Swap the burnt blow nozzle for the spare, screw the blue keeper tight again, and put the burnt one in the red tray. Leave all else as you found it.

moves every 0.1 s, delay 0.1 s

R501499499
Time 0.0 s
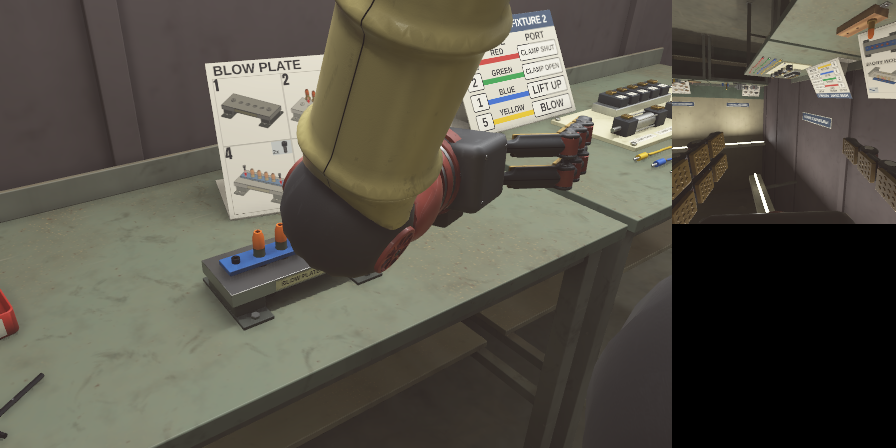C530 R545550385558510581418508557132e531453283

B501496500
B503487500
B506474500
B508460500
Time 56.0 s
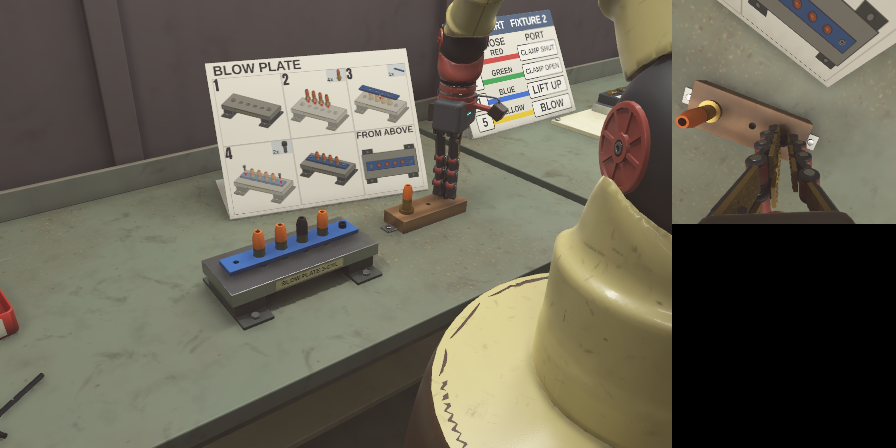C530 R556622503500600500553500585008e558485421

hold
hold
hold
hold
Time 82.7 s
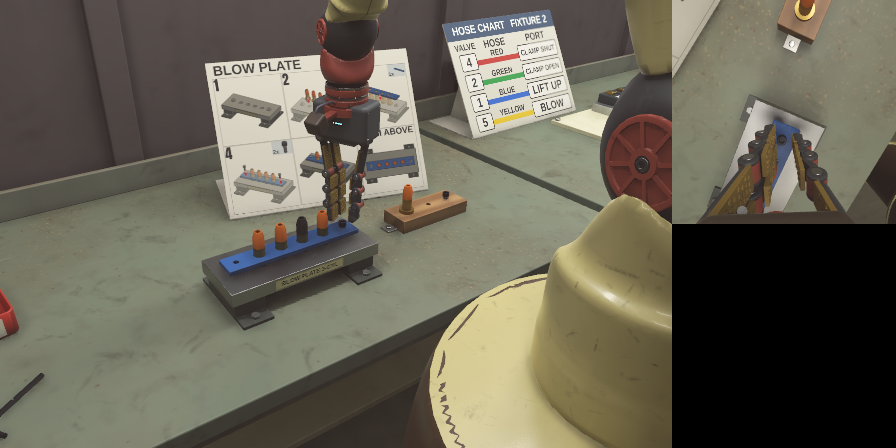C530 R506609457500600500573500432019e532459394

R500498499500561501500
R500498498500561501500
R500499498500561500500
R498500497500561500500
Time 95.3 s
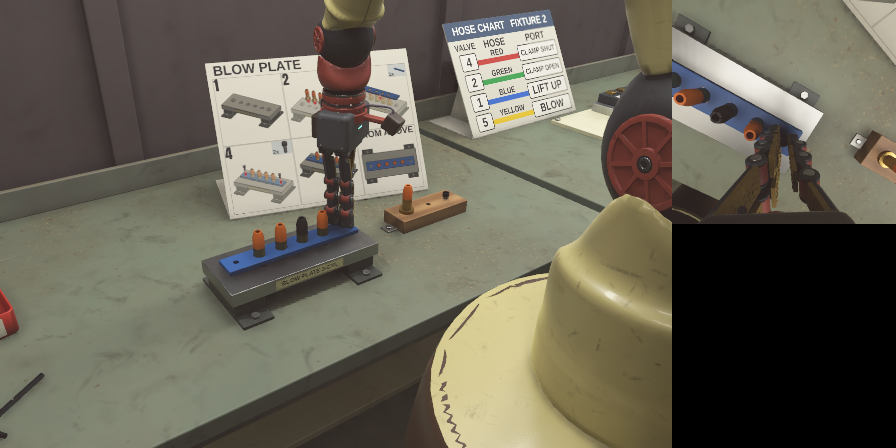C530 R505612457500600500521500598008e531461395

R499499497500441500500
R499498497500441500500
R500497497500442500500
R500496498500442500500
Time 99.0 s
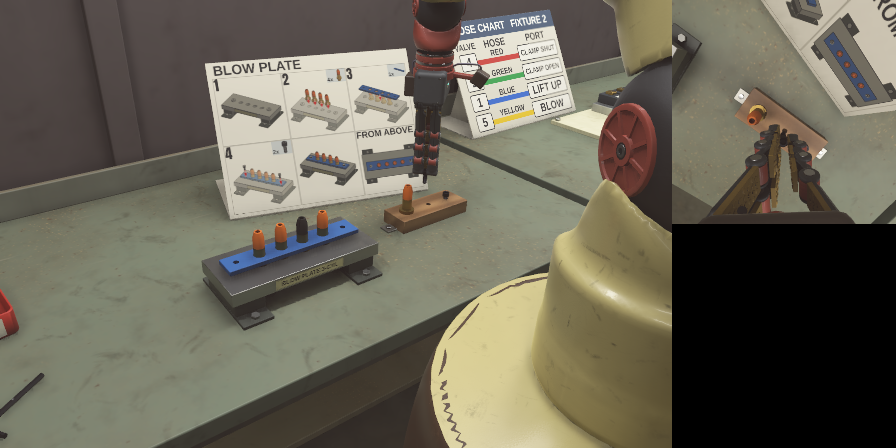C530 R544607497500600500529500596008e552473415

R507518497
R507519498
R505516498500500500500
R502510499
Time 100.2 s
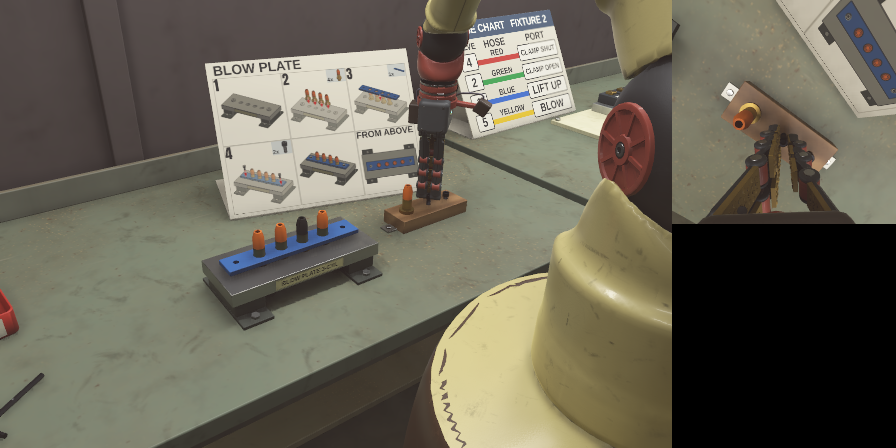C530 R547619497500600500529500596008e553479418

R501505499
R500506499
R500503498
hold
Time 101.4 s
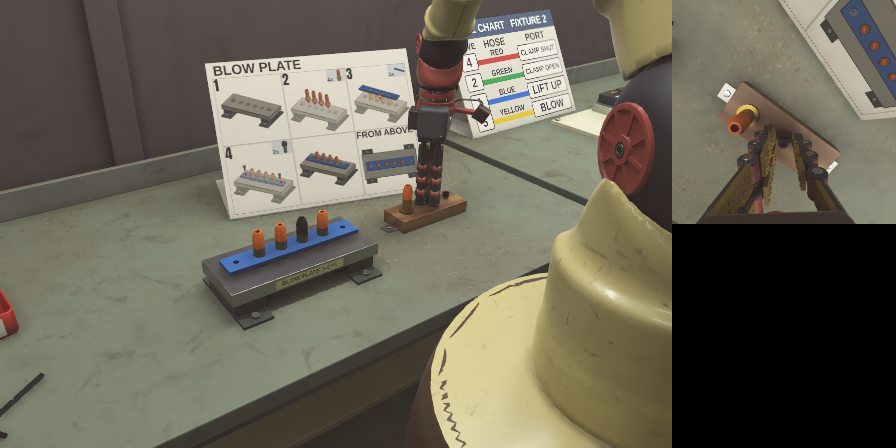C530 R547622497500600500529500596020e552481419

hold
hold
R501489499500500500516
R500478498501499500500
R499464498504497501500
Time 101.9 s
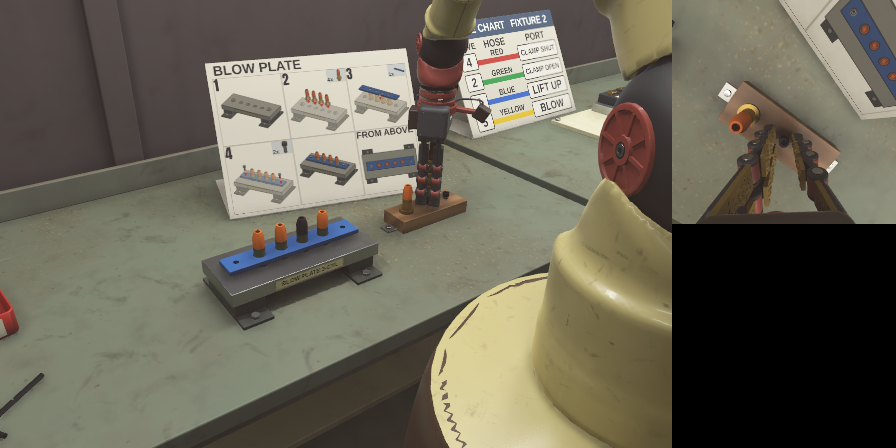C530 R547620497500600500529500596020e553478418

R498457496507495501500
R496448495513493501500
R492444492517492501500
R487441489519490501500
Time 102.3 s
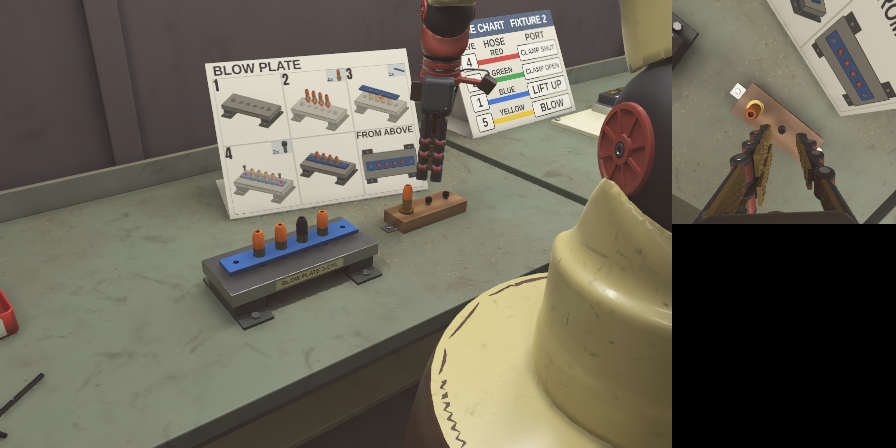C530 R546603496499599514521487597036e553462404

R484443485518489500500
R479446481514488500500
R476451477508488499500
R471456473503487498500
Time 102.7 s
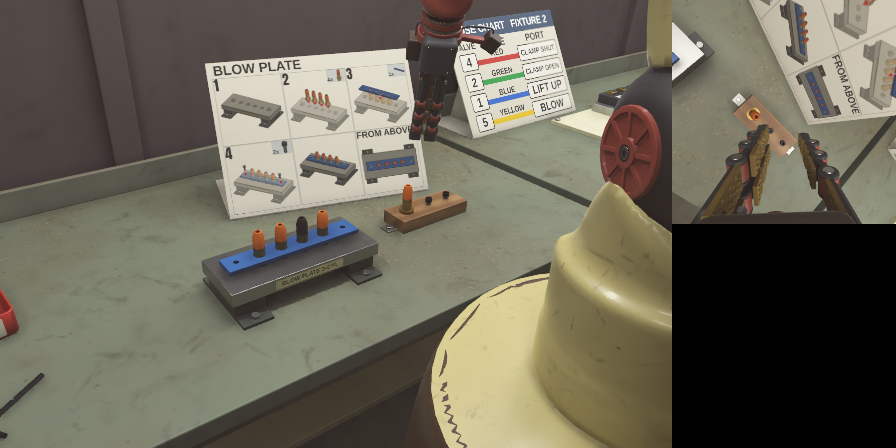C530 R538580490495593536506464593036e552446383

R467462469500487498500
R463469465499486498500
R460475462499486498500
R458485459498486498500
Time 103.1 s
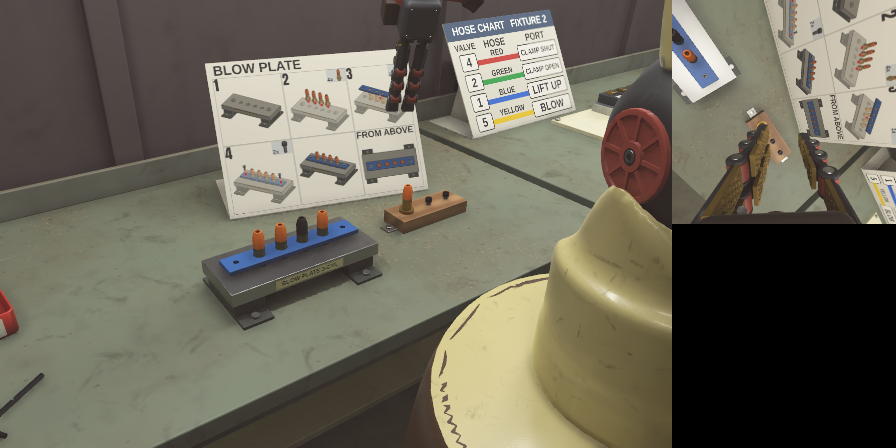C530 R524566478492593537488462592036e549438369

R457493458498486499500
R457503458497486499500
R458511459496487498500
R460521461492487496500
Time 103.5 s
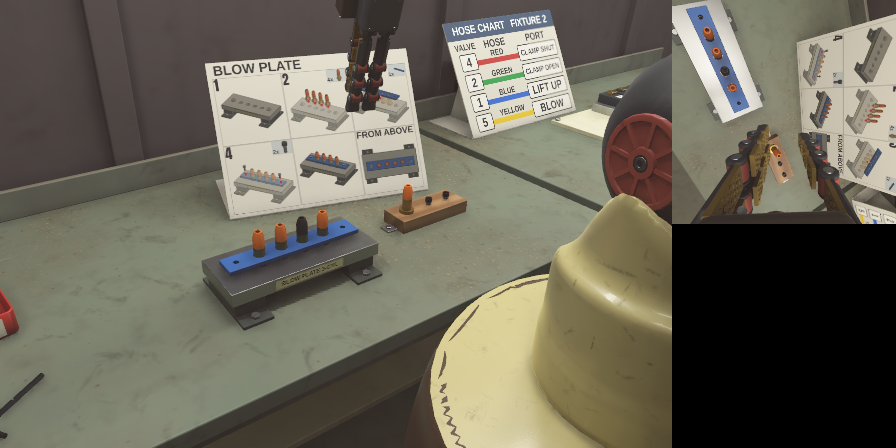C530 R506564462487594533469465588036e545436362

R462528463488488494500
R467536467484489492500
R472542472483490491500
R480543479485492492500
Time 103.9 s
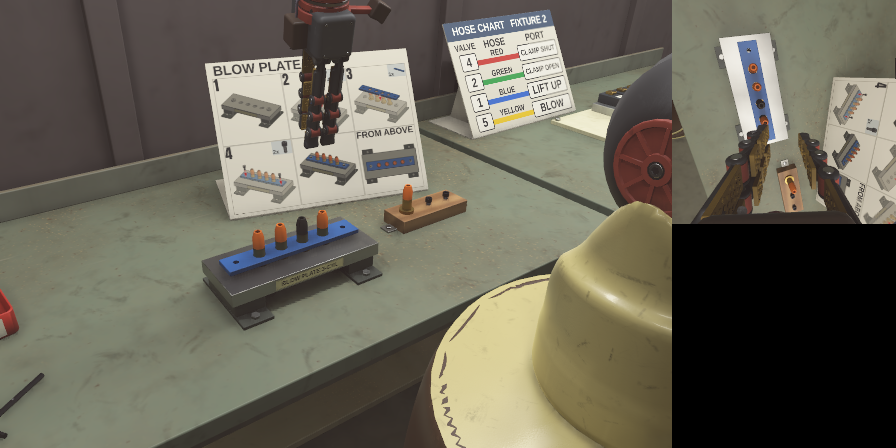C530 R491577448493599515453483587036e535442371

R487540485489493494500
R494531489493495496500
R497523493497497498500
R499513496499498500500
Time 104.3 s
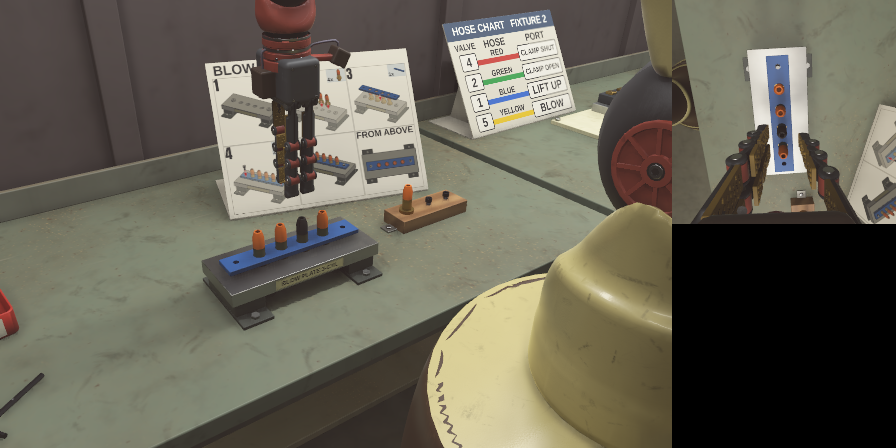C530 R486592443500600500445500583036e526450380

R499508497
hold
R500501499500500500500
hold
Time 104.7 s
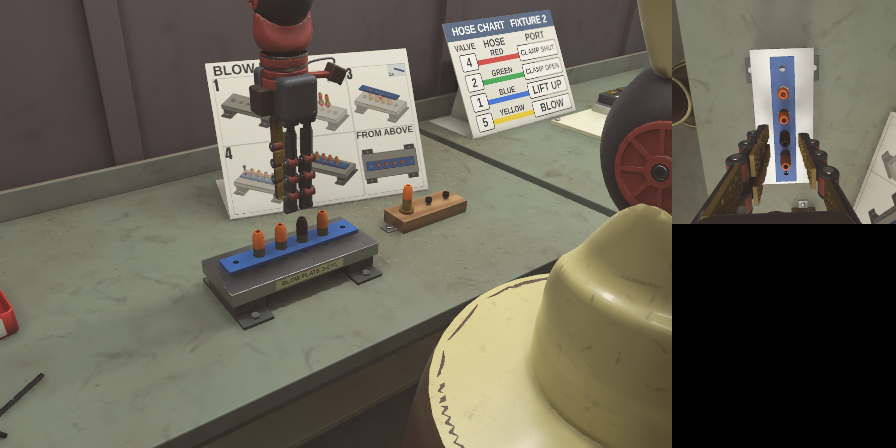C530 R485596443500600500444500583036e525451381

hold
R500506499500500500522
R500514498
R501522498
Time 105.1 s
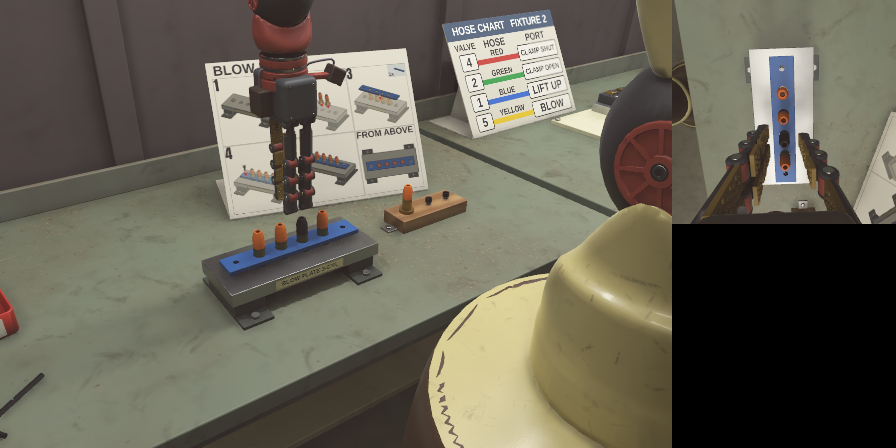C530 R485598443500600500444500583036e524453383

R500523499
R501524498
R501523498
R501520499
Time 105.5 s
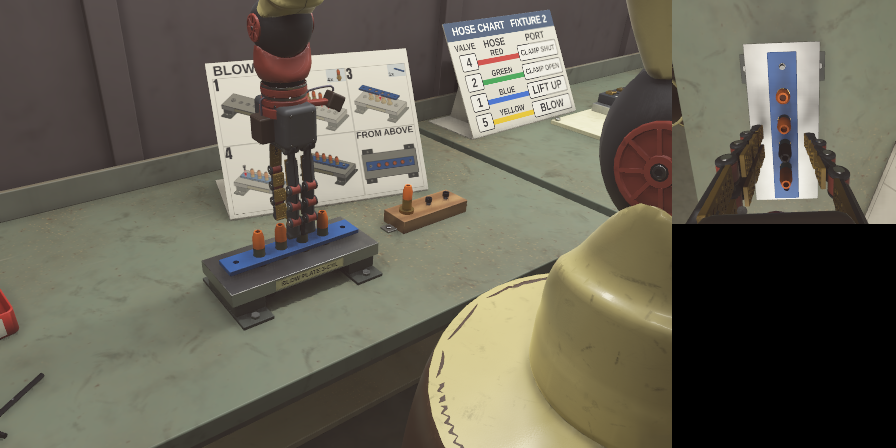C530 R485608443500600499444501583058e521458387

R500516499
R500510499
R501506498
R501502499
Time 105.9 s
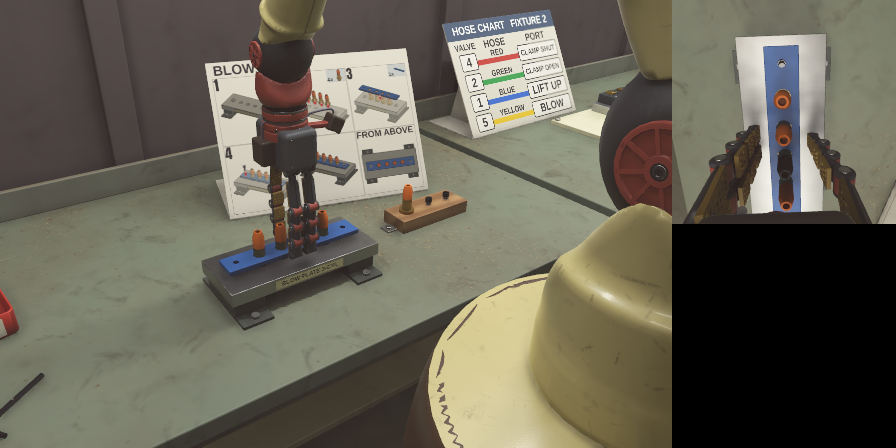C530 R485614443500600499444501583058e520462389

hold
R500498499
hold
R500498499500500500470
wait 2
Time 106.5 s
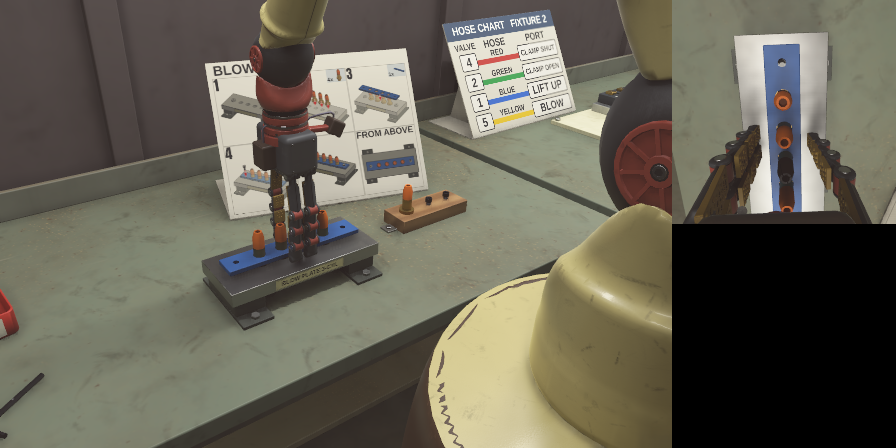C530 R485615443500600500444501583058e520462389

hold
hold
hold
hold
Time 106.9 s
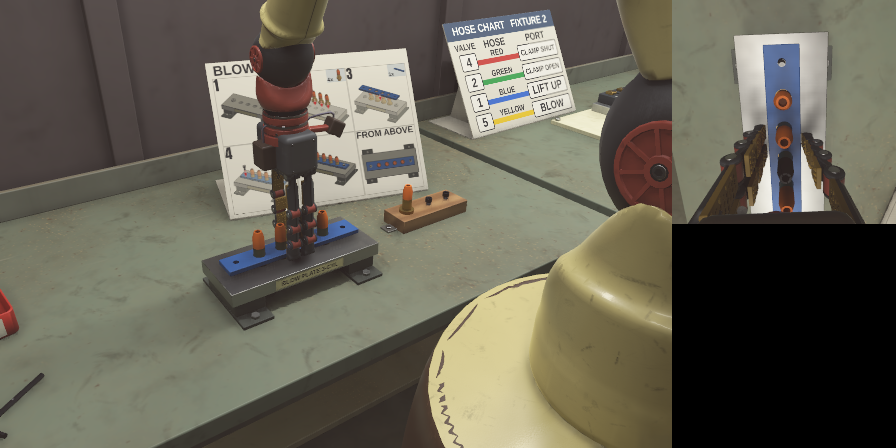C530 R485615443500600500444501583040e520462389

hold
hold
hold
hold
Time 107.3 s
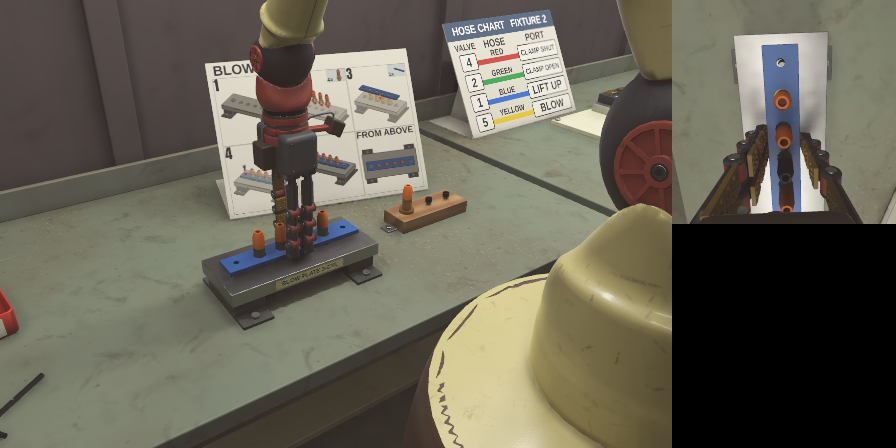C530 R485615443500600500444501583039e520462389

hold
R501490499
R501481499
R500475499
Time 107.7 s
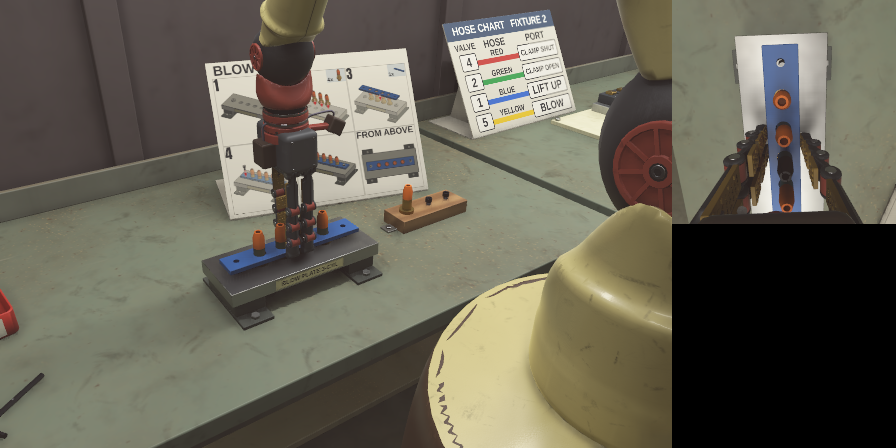C530 R485612443500600500444500583039e521460388

R501474498
R500474498
R499474501
R493478509
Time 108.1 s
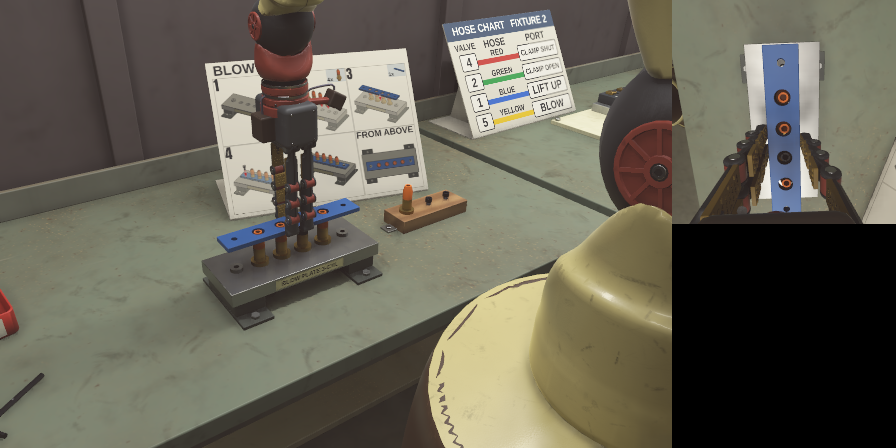C530 R485602443500600500444500583039e523454384

R486484519
R478496529
R474506536
R473517538
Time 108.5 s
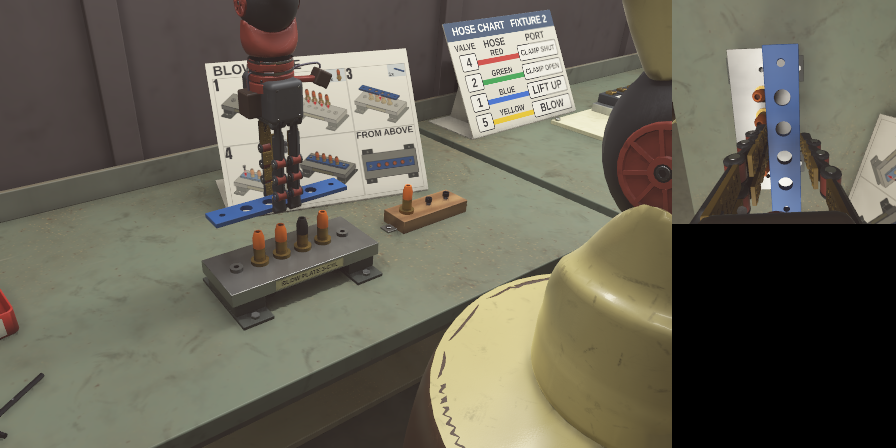C530 R477600454501600499444502583039e519459390

R475524536
R479533529
R484539522
R489540514
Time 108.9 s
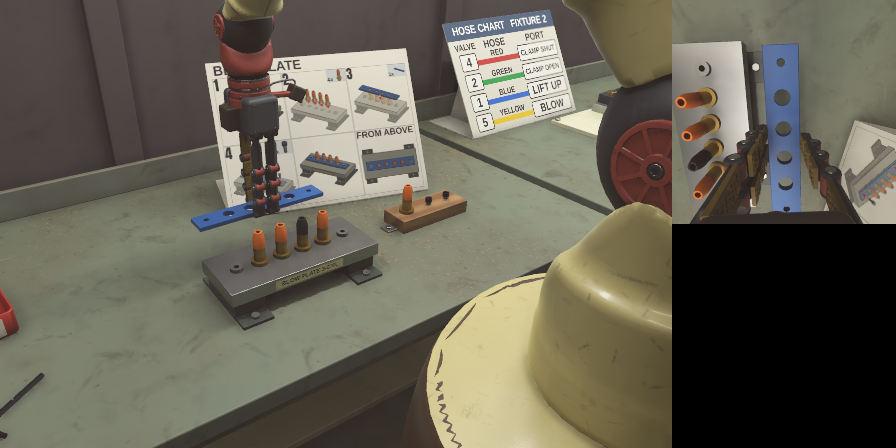C530 R469614467501600498444502583039e512475401

R494537508
R498529503
R500521500
R501512499
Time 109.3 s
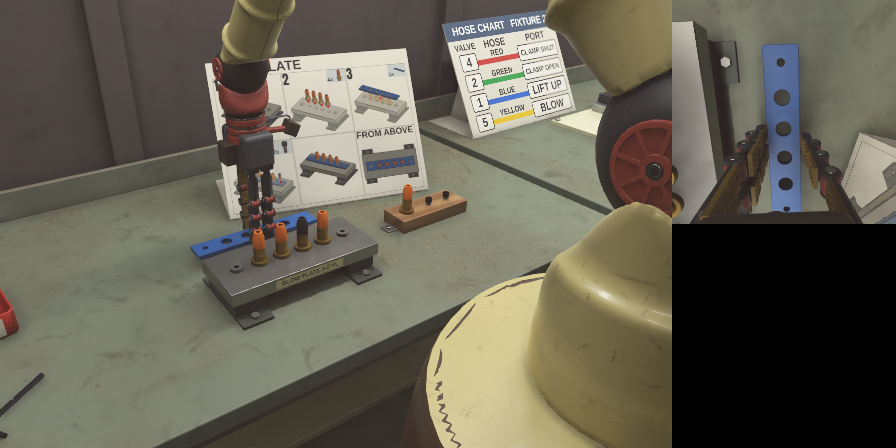C530 R467627470501600499444501583039e509485406

R501507498
hold
hold
hold
